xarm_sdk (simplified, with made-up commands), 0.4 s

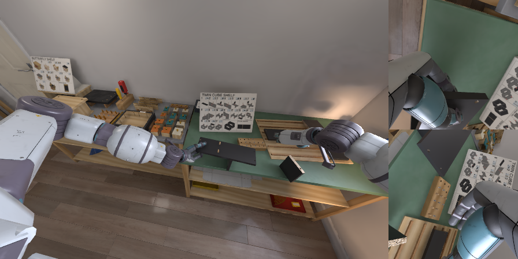R 633 -399 244, 54 -49 -69, 40 87 -30, 69, tips 22 -1 154, 30 87 154, 6 89 154. L 618 42 122, 73 -68 -1, 1 0 100, 10, tips 21 -37 155, 30 -67 154, 6 -68 153. Base. Camera 130 14 755, 70 12 -71, 17 -99 0
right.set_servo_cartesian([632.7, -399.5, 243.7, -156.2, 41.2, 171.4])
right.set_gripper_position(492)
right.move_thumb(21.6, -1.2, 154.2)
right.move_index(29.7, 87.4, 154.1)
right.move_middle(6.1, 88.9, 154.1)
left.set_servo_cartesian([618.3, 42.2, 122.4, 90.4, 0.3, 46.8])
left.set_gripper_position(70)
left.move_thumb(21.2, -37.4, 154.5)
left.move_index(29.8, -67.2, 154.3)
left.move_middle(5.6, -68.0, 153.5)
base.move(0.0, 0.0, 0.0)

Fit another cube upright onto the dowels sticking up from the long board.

right.set_servo_cartesian([638.1, -432.1, 230.3, -163.2, 28.6, 178.4])
right.set_gripper_position(419)
right.move_thumb(21.7, 12.0, 153.4)
right.move_index(29.7, 89.9, 154.6)
right.move_middle(6.1, 88.8, 154.3)
left.set_servo_cartesian([618.7, 41.9, 122.4, 90.4, 0.2, 46.8])
left.set_gripper_position(0)
left.move_thumb(22.3, -54.4, 150.3)
left.move_index(29.2, -56.0, 150.0)
left.move_middle(6.0, -62.7, 151.1)
